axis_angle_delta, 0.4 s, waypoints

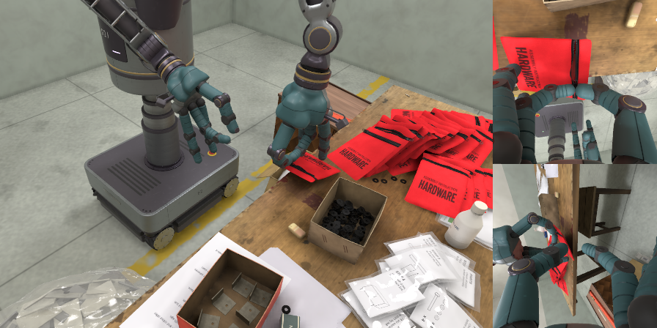R 195 610 89, -3 88 -47, 1 -47 -88, 29, tips 0 -30 232, 37 164 207, 0 28 235, -37 164 206. L 159 814 69, 13 -1 -99, 99 -4 13, 0, tips 0 16 209, 37 -125 232, 0 -12 211, -37 -125 233. Camera 825 1182 691, -60 -47 -65, -65 76 5

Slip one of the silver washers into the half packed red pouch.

right position: 0.0 0.0 0.0; gripper: 2.9; thumb: 0.0 0.0 0.0; middle: 0.0 0.0 -0.1
left position: 0.3 -0.1 -0.8; rotation: 0.20 0.82 -0.53 2.4; gripper: 0.0; thumb: 0.0 -0.4 -0.3; index: 0.0 0.0 0.0; middle: 0.0 0.7 -0.4; ring: 0.0 0.0 0.0
